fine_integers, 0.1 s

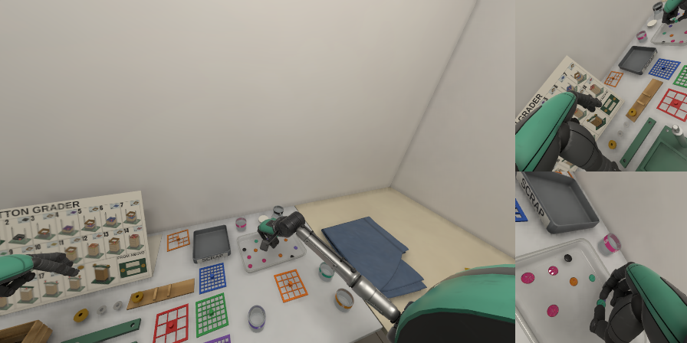R 516 -265 32, 4 -13 -99, 95 31 0, 2, tips 18 34 106, 19 58 108, 7 43 68, -10 41 60, -22 40 55. L 403 270 250, 1 0 -100, -87 49 -1, 96, tips 15 12 123, 24 -105 124, 6 -106 125, -10 -40 66, -22 -39 60. Base. Camera 105 -35 616, 80 -35 -48, -39 -92 2
51555,-26456,3176,17784,24494,-1193,210,1801,3376,10596,1859,5842,10754,660,4329,6829,-1023,4096,6047,-2155,4028,5467,40320,26961,25046,-15881,27010,-28,9600,1512,1229,12299,2390,-10541,12434,596,-10621,12529,-1016,-3969,6598,-2171,-3860,5986,0,0,0

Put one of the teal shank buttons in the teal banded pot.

49109,-28323,3812,17852,24467,-1138,0,1834,3533,10548,1918,5643,10662,659,4332,6852,-995,4076,6055,-2114,4024,5461,40289,26944,25062,-15879,27007,-28,9600,1510,1199,12309,2308,-10568,12423,600,-10622,12529,-1024,-3976,6595,-2110,-3860,6028,3,-2,-1
